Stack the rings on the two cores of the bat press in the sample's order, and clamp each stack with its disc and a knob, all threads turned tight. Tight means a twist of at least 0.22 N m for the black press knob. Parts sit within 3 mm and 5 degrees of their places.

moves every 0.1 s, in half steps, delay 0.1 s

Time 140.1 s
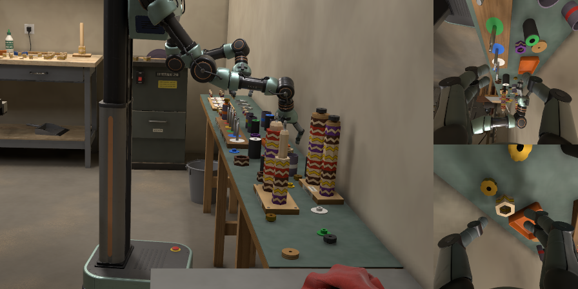C514 R579631810516592535409500542061t500460645i512539647m488539647e491562791 L535600895504582442600500507055t500537645i512465646m488465646e456570943

R499514501
R500522503500500497500i500495500m500495500
R500524506i500498500m500498500
R500526506t500509499i500493499m500493499
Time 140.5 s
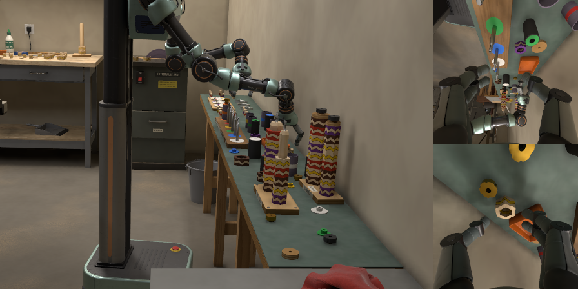C514 R579634810516592535409500542053t500464645i512534647m488535647e492561791 L535600895504582442600500507055t500537645i512465646m488465646e456570943

R500524506t500503500i500497500m500497500
R501524504t500509499i500493499m500493499
R501524504t500497501i500502501m500501501
R497518503m500502500
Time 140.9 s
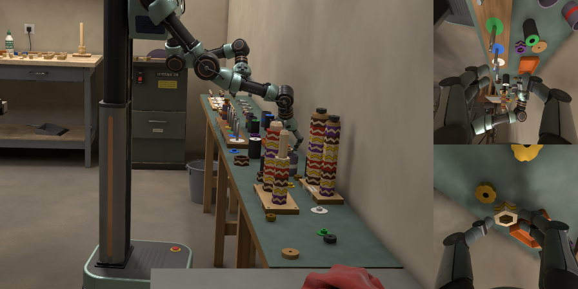C514 R580639811517592535409500542044t500469645i512530646m488531646e495559791 L535600895504582442600500507055t500537645i512465646m488465646e456570943

hold
R497500500i500502500
hold
hold
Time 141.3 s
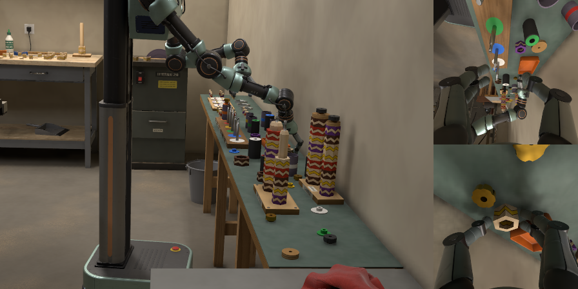C514 R580642812517592535409500542048t500467646i512532647m488532646e496557791 L535600895504582442600500507055t500537645i512465646m488465646e456570943

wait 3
R497496500
hold
hold
R496498498
hold
Rt500505500i500495500m500496500
R496498498500498500500m500490500
Rt500505500i500495500
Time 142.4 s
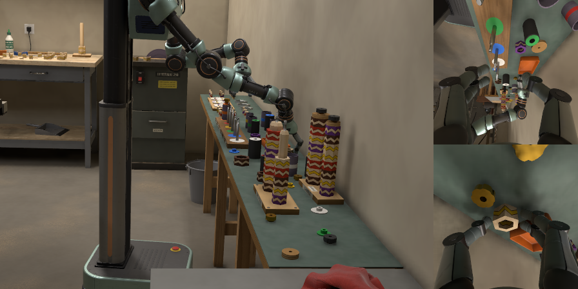C514 R580642812517592535409500542048t500467646i512533647m488533646e496557791 L535600895504582442600500507055t500537645i512465646m488465646e456570943

Rt500506500i500494500m500495500
Rt500501500i500494500m500501500
Rt500505498i500496499m500496499
Rt500515495i500490497m500487497
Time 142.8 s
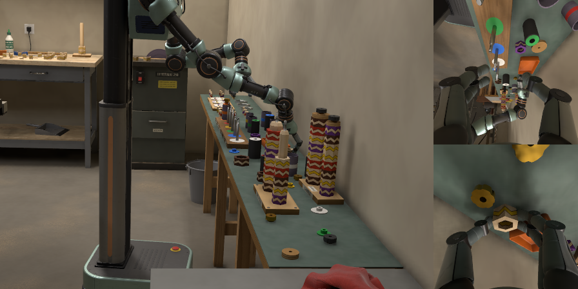C514 R580642812516592535409500541037t500472646i512526647m488526647e496557791 L535600895504582442600500507055t500537645i512465646m488465646e456570943

Rt500524491i500484494m500481494
R497492500t500524491i500482494
R497474500t500524491m500482494
R497452497
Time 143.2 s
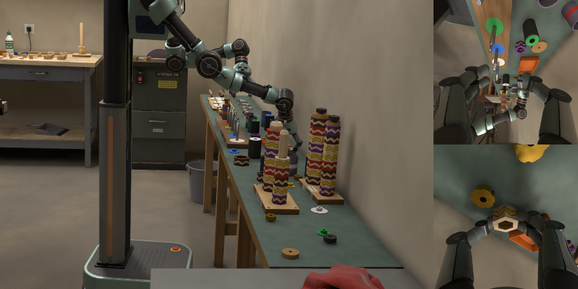C514 R580642812516592535409500541034t500473645i512525646m488525646e496558791 L535600895504582442600500507055t500537645i512465646m488465646e456570943

R497428479501504501500t500523492
R495416456500508503500i500483495
R494414432500510503500
R493424416501512501500
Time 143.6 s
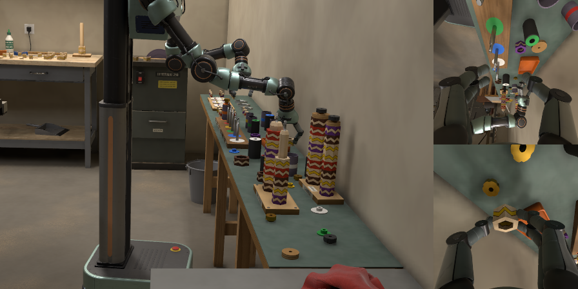C514 R579631809517592535410500543034t500474645i512525646m488525646e491562790 L535600895504582442600500507055t500537645i512465646m488465646e456570943

R494432405501512501500
R494436402501512501500
R494440402501512501500t500522493i500484495m500483495
R493442398501512501500
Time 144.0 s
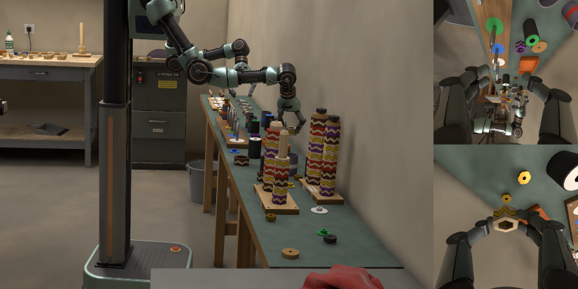C514 R578614790519592534414499551034t500474645i512525646m488525646e488563778 L535600894504582442600500507055t500537645i512465646m488465646e456570943

R491444396501514501500
R490446398500514500500t500521492
R490448398500514500500
R490448398500514500500
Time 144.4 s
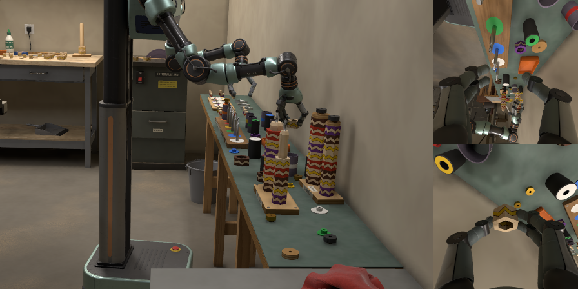C514 R577604771521592533419498559034t500474645i512525646m488525646e486560763 L535600894504582442600500507055t500537645i512465646m488465646e456570943

R490448398500516500500
R487448398500516500500
R484448398500516500500t500520493i500485495
R484448398499516499500
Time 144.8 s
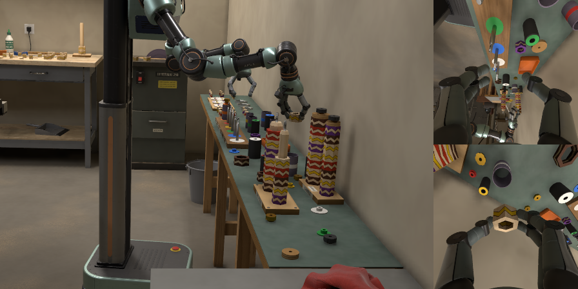C514 R574593747525592530427498568034t500474645i512525646m488525646e484553749 L535600894504582442600500507055t500537645i512465646m488465646e456570943

R484448398497516500500
R483448399499514499500
R481446400499514499500
R481446400499512499500
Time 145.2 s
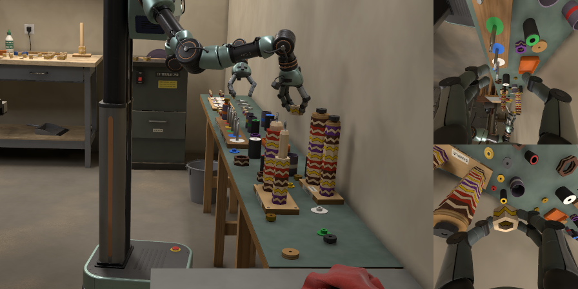C514 R571582725528592526435498576034t500474645i512525646m488525646e481545737 L535600894504582443600500507055t500537645i512465646m488465646e456570943

R482448407499510499500
R484450412499510499500
R484460427499508499500
R487468444499506499500
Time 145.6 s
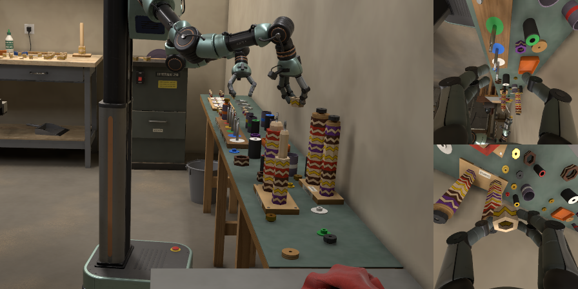C514 R568572705531592524441499581034t500474645i512525646m488525646e481535730 L535600894504582443600500507055t500537645i512465646m488465646e456570943

R493482471
hold
R497496503
hold
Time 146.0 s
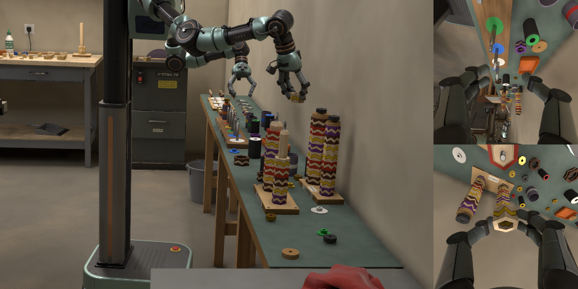C514 R566568697532592523443500582034t500474645i512525646m488525646e482530728 L535600894504582443600500507055t500537645i512465646m488465646e456570943

B500499500
B498492500
B494479500
B490464501
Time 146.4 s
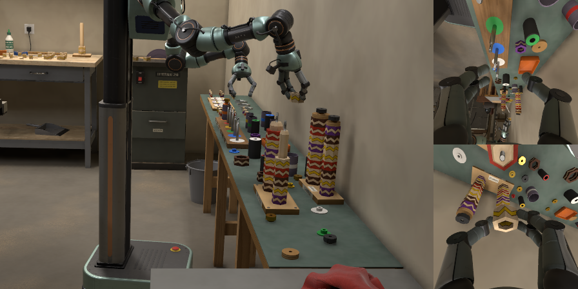C514 R566568697532592522443500582034t500474645i512525646m488525646e482530727 L535600894504582442600500507055t500537645i512465646m488465646e456570942

B486451501
B484443501
B483441500
B484443501
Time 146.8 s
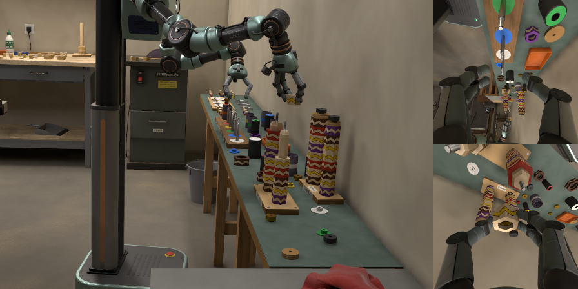C514 R561568683532592522443500582034t500474645i512525646m488525646e476530709 L530600880504581442600500507055t500537645i512465646m488465646e450570924

B486451501
B490464501
B494478500
hold
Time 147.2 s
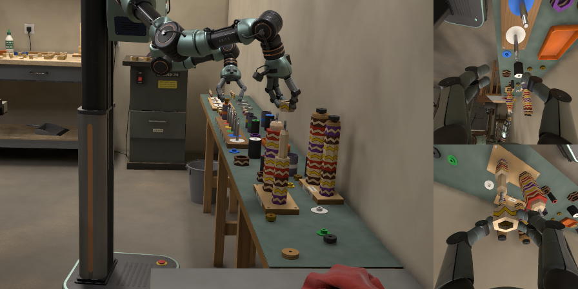C514 R553568658532592523443500582034t500474645i512525646m488525646e469530689 L521599854504582443600500507055t500537645i512465646m488465646e443570904

hold
R500494508
hold
hold
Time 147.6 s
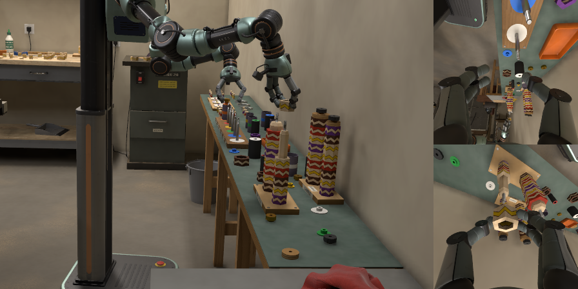C514 R553568658532592522443500582034t500474645i512525646m488525646e469530687 L521600855504582442600500507055t500537645i512465646m488465646e442570902

hold
hold
hold
hold
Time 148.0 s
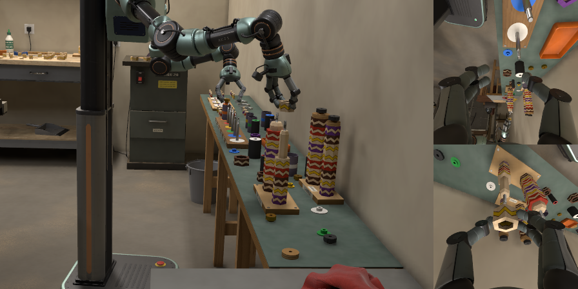C514 R553568657532592523443500582034t500474645i512525646m488525646e469530687 L521599853504582443600500507055t500537645i512465646m488465646e442570902

R497518506 L512514513501480501500
R496544501501498499500 L528528521506460503500
R494566500 L536536524510440505500
R496564498 L536534521511430506500
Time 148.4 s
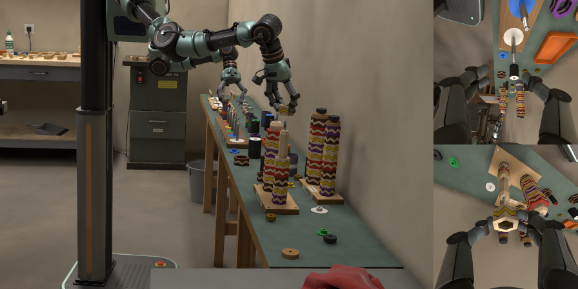C514 R553573657532592523442500582034t500474645i512525646m488525646e469531687 L524603856511583445598501521055t500537645i512465646m488464646e441570902

R496556501 L533536521511422509500
R499540501 L532532520511422509500
R499548501 L529530519511422512500
R497564503 L529530517509422513500
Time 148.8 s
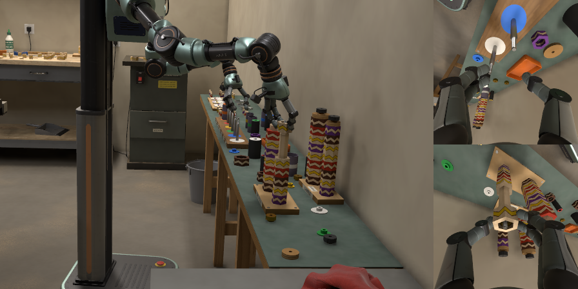C514 R553584657532592524442499581034t500474645i512525646m488525646e469534689 L532610860530588463575502567055t500537645i512465646m488464646e437573894

R497570503 L528530515508422514500
R497562503 L528530515508424514500
R498548504 L529532517505422514500
R500530503 L532534517505422514500
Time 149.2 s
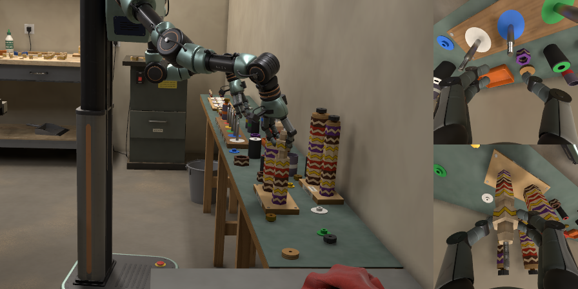C514 R553598657532592524442499581034t500474645i512525646m488525646e471536692 L539617864535593487528503596055t500537645i512465646m488464646e440577878

R497514503 L533538518502422514500
L533540518501424513500
L532546517498424513500
L531552515497426511500
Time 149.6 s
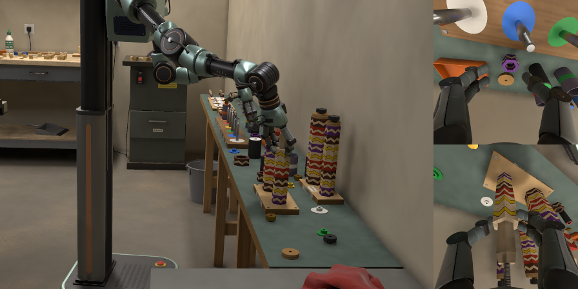C514 R553603657533592524442500581034t500474645i512525646m488525646e473535693 L546625867527596506473501596055t500537645i512465646m488464646e451576868

L525558515497438508500
L515558510498456504500
L505548509499478501500
L501536504
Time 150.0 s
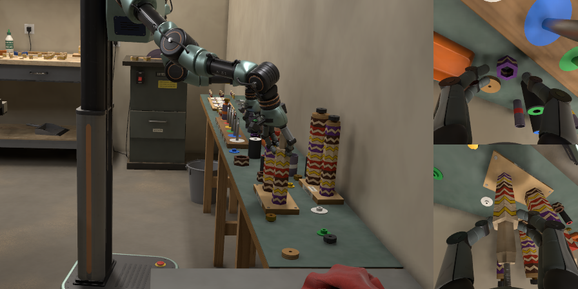C514 R553603657532592524442500581034t500474645i512525646m488525646e473535693 L551637870515598514434499575055t500537645i512465646m488464646e462573866

L500520503
L499506501
hold
hold
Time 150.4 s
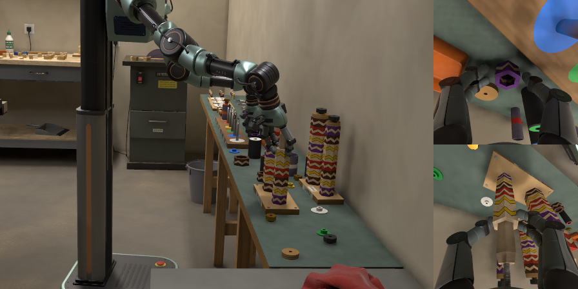C514 R553603657532592524442500581034t500474645i512525646m488525646e473536693 L551642870515598514432500573055t500537645i512465646m488464646e464573866

hold
hold
R498496507
hold
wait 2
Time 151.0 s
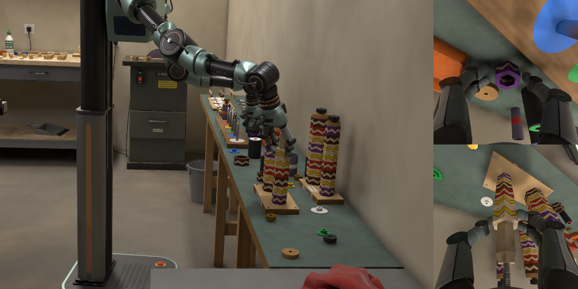C514 R553603657532592523442500581034t500474645i512525646m488525646e473536693 L551642870515598514432500573055t500537645i512465646m488464646e464573866

hold
R497498506t500511497i500492498m500491497 L498500507499502499500t500492500i500508500m500508500
R497500506t500501500i500500501m500500501 L497500508t500488500i500511500m500512500
R497498506t500499500i500502500m500502500 L497500508t500488500i500512500
R496494504t500498500i500503500m500503500 Lt500497500i500502500m500502500
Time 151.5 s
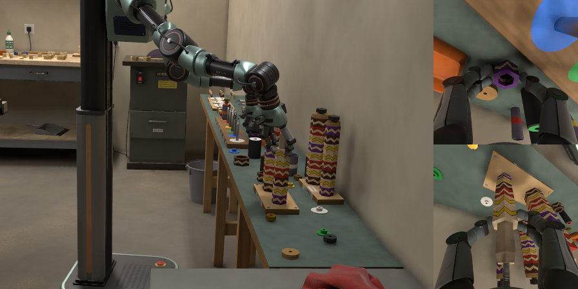C514 R553603657532592523442500581035t500473645i512525646m488525646e473536693 L551642871516598514433500574045t500531645i512470646m488469646e463573867

R483484494t500497500i500504500m500504500 Lt500489497i500508498m500508498
R468470483t500496500i500505500m500506500 Lt500480493i500515496m500515496
R454462486497502497500t500496500 Lt500474490i500520494m500520494
R446464501496504496500t500497500i500503500
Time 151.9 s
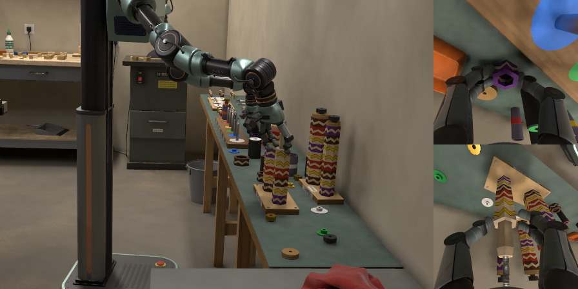C514 R549599655532592523442500581044t500468646i512530647m488530647e469537691 L551643871516598514433500574035t500526645i512474646m488474646e463573867

R445478529496506496500t500499500 Lt500475490i500520494m500520494
R451492556497506494500
R453506579499504496500i500501500 Lt500476491i500519494
R457516595497502497500 Lm500519494
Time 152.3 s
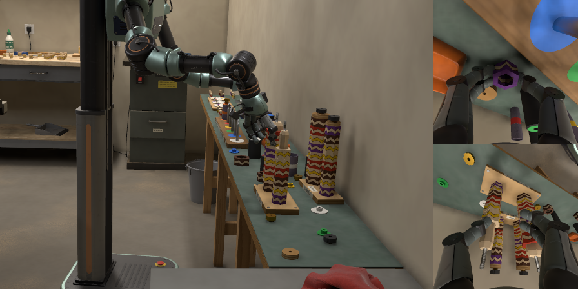C514 R539596662536591519446504584048t500466646i512532647m488532647e447541684 L551642871516598514433500574034t500526645i512475646m488474646e463573867

R461526602499502499500
R468536606
R476544607500500497500
R488548601499498499500 Lt500477491
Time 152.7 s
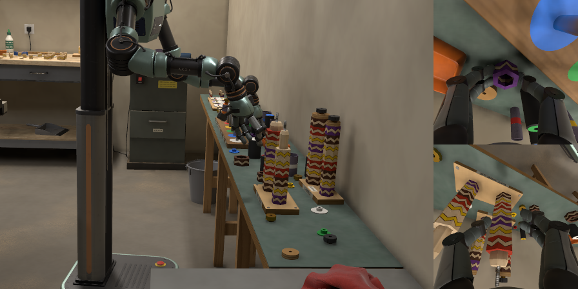C514 R532603683537591517447506584048t500466646i512532646m488532647e432542682 L551642871516598514433500574034t500526645i512475646m488474646e463573867

R500550600 Li500518495
R512552601501496501500
R523554599503494503500 Lm500518495
R533554589501492504500
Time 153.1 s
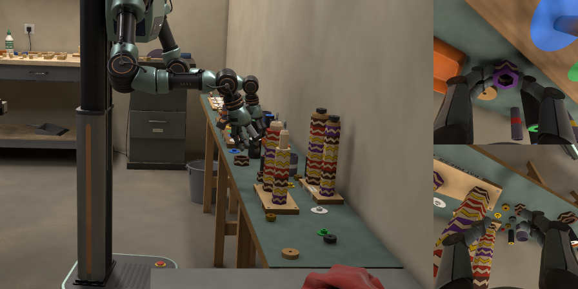C514 R533614703537591518445506583048t500466646i512532646m488532647e431557695 L551642871516598514433500574034t500526645i512475646m488474646e463573867

R542558584501492504500
R548564575504490504500
R544570563504490504500
R531572542503492503500
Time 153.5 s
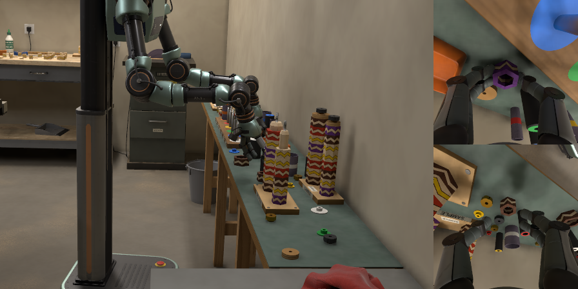C514 R543628720533592522440502580048t500466646i512532646m488532647e443569715 L551642871516598514433501574034t500526645i512475646m488474646e463573867

R519568523501496501500
R510552510 Lt500478492
R504534504500500500500
hold
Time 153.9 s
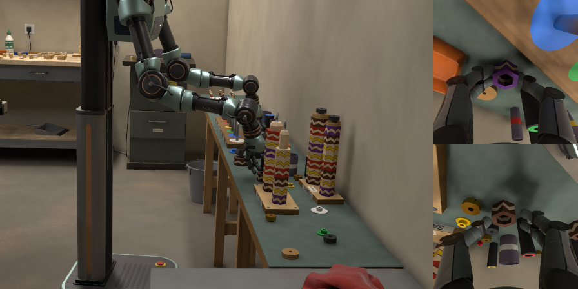C514 R547641725531592524437500578048t500466646i512532646m488532647e452571724 L551642871516598514433501574034t500526645i512475646m488474646e463573867

R497502500
hold
hold
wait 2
R500498497
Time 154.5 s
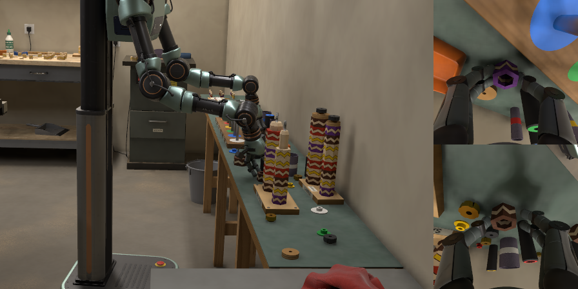C514 R547642725531592524437500578048t500466646i512532646m488532647e452571725 L551642871516598514433501574034t500526645i512475646m488474646e463573867

hold
hold
hold
Rt500505500i500495500m500495500
R499498499
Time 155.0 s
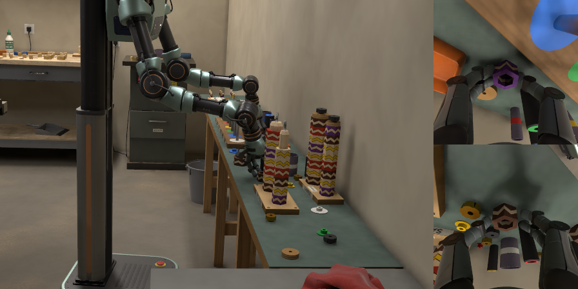C514 R547642724531592524437500578048t500466646i512532646m488532647e453570724 L551642871516598514433500574034t500526645i512475646m488474646e463573867

Rt500505500i500495500m500495500
Rt500505500i500495500m500495500
Rt500505500i500495500m500495500
Rt500501500i500495500m500499500
Rt500510497i500493498m500493498
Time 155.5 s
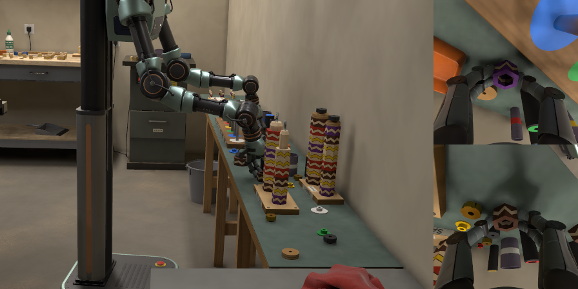C514 R547642724531592524437500578037t500472646i512527647m488527647e453570724 L551642871516598514433501574034t500526645i512475646m488474646e463573867

R497494500t500520493i500487496m500486496
R497478500t500525490i500483494m500482494
R497456500t500523492m500483495
R499428496500498500500i500482495m500482495
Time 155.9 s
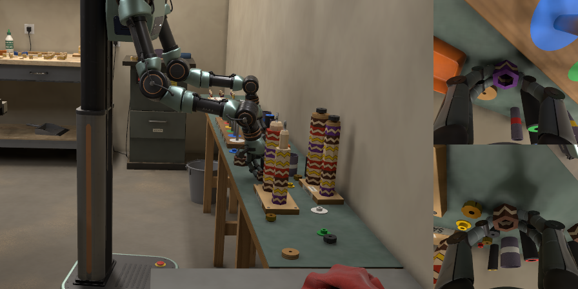C514 R547642724531592524437500578034t500474645i512525646m488526646e452570724 L551642871516598514433501574034t500526645i512475646m488474646e463573867

R499406493
R501396486500498500500i500483495
R499394479
R500394470501498501500t500521493m500483495
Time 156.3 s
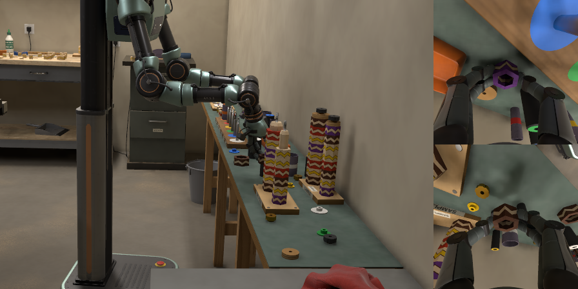C514 R547623722530592524437500577034t500474645i512525647m488526646e450569719 L551642871516598514433501574034t500526645i512475646m488474646e463573867

R500396465
R503396459i500484495
R503398456501498499500
R502404455
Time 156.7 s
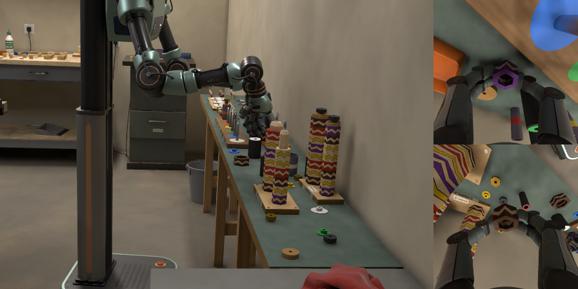C514 R548602715530592525436500577034t500474645i512525647m488526646e452563708 L551642871516598514433500574034t500526645i512475646m488474646e463573867

R503402448
R504406442
R504412436t500520493m500484495
R505420429
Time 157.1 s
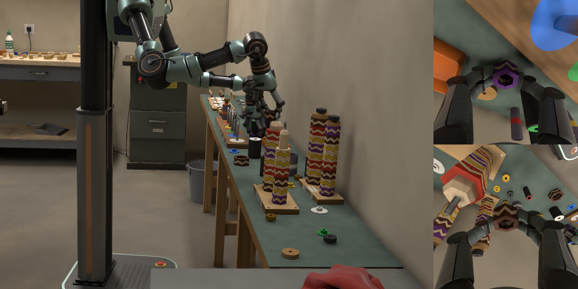C514 R549582704530592526436500576034t500474645i512525647m488526646e455553697 L551642871516598514433500574034t500526645i512475646m488474646e463573867

R507428420500502500500
R509446413
R509464404500504500500
R509486398497506500500
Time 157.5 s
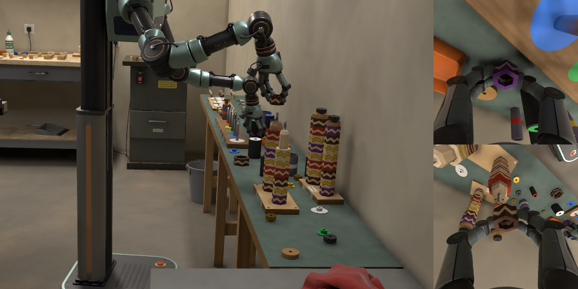C514 R550568688530592526436499577034t500474645i512525647m488526646e460542689 L551642871516598514433500574034t500526645i512475646m488474646e463573867

R509506401497508500500
R508516408
R504520422499506499500
R504518442
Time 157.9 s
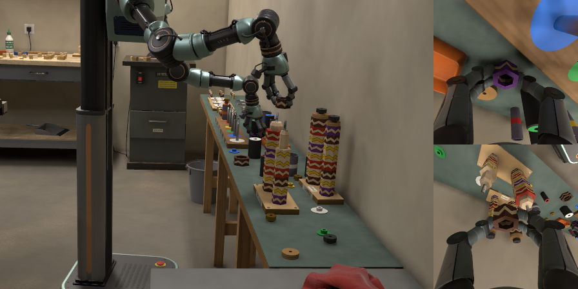C514 R552568667531592525439499579034t500474645i512525647m488526646e465534687 L551642871516598514433500574034t500526645i512475646m488474646e463573867

R501512460497504500500
R499504482
R497500497
hold
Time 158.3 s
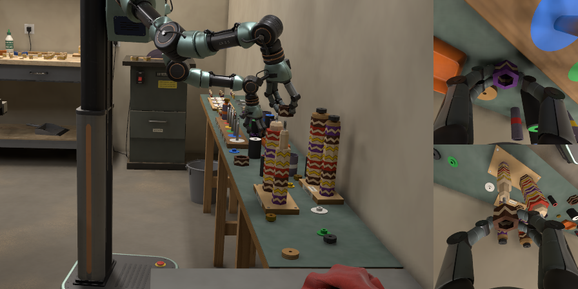C514 R553572657531592523441499581034t500474645i512525647m488526646e469531688 L551642871516598514433500574034t500526645i512475646m488474646e463573867

hold
hold
hold
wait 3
R497518503
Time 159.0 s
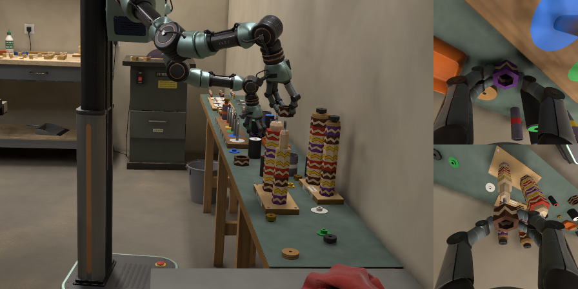C514 R553572657531592523441500581034t500474645i512525647m488526646e469531688 L551642871516598514433500574034t500526645i512475646m488474646e463573867

R497542503499500501500
R497552503 Lt500479493i500518494
R497548503
R496542501
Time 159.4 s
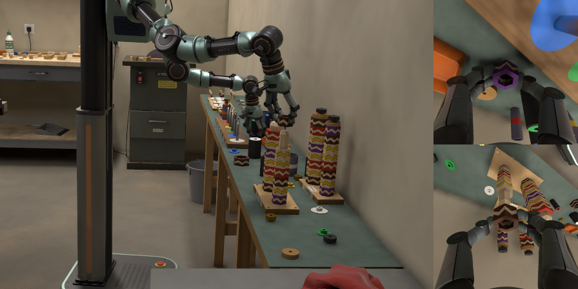C514 R553580657531592523441500581034t500474645i512525647m488526646e470533689 L551642871516598514433500574034t500526645i512475646m488474646e463573867

R497538503
R497542503
R497550503
R497544503
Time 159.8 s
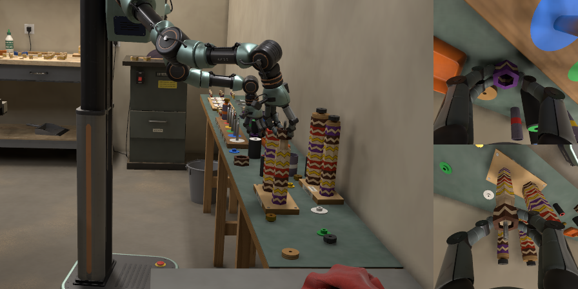C514 R553590657531592523441500581034t500474645i512525646m488526646e470535691 L551642871516598514433500574034t500526645i512475646m488475646e463573867

R498530504
R497514503
hold
hold
